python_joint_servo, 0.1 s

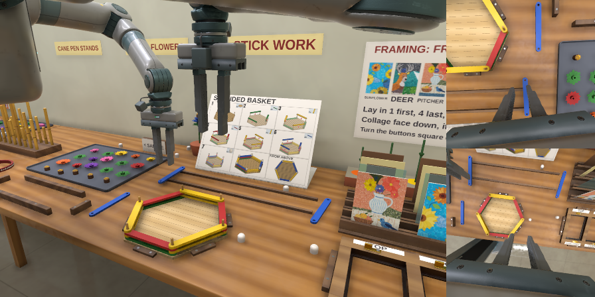R joints 79 48 -80 140 86 -96 69, 405 -198 281, 0 0 -100, 39 -92 0, 36. L joints 89 31 -126 119 69 -59 -57, 465 155 88, -1 -1 -100, -50 87 0, 31. Torso joints 805. Base. Camera 50 -681 440, 59 74 -32, 78 -62 -1
right.servo_j([1.377, 0.832, -1.405, 2.448, 1.499, -1.681, 1.201])
right.gripper.move(0.036)
left.servo_j([1.547, 0.547, -2.201, 2.070, 1.209, -1.022, -0.988])
left.gripper.move(0.031)
torso.move(0.805)
base.move(0.000, 0.000, 0.000)

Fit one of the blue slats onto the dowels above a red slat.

right.servo_j([1.378, 0.832, -1.404, 2.448, 1.501, -1.681, 1.200])
left.servo_j([1.520, 0.605, -2.183, 1.960, 1.245, -1.006, -1.231])
left.gripper.move(0.028)
